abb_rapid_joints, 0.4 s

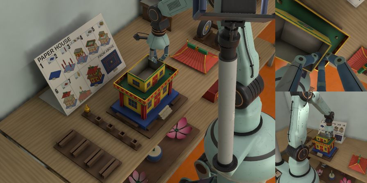R joints 5 5 119 4 47 82, 376 -27 226, 1 3 -100, 1 -100 -3, 0, tips 0 -8 147, 4 5 147, -6 4 146. Torso joints 251. Base. Camera -365 1042 1394, 43 -54 -72, -78 -62 0
MoveAbsJ [5.3,5.4,118.9,3.5,46.6,81.6], vmax, fine, tool0;
g_MoveTo 0.0;
Set_thumb [0.0,-8.1,146.7];
Set_index [4.4,4.5,146.8];
Set_middle [-5.6,4.5,146.2];
Set_torso [250.5];
Set_base [0.0,0.0,0.0];

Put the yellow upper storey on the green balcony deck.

MoveAbsJ [5.3,5.4,119.0,3.6,46.5,81.6], vmax, fine, tool0;
g_MoveTo 5.6;
Set_thumb [0.0,-12.8,146.7];
Set_index [8.6,6.5,146.8];
Set_middle [-9.3,6.5,146.1];
Set_base [-0.1,0.0,0.0];
